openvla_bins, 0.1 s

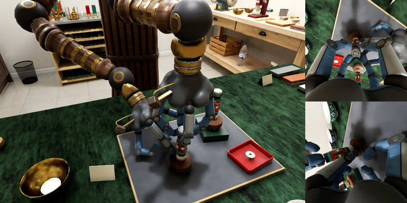R 63 151 611, 59 80 -12, 15 4 99, 14, tips 0 0 179, 35 0 132, 0 34 132, -34 0 132. L 82 78 534, 3 84 55, -100 3 0, 46, tips 0 33 179, 33 0 179, 0 -33 179, -33 0 178. Base. Camera 527, -3 -83 -55

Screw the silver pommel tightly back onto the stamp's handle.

128 128 128 128 128 128 18 128 129 127 128 128 128 128 128 128 128 128 128 128 128 128 127 97 108 43 128 124 128 124 128 128 128 133 128 132 128 128 128 128 128
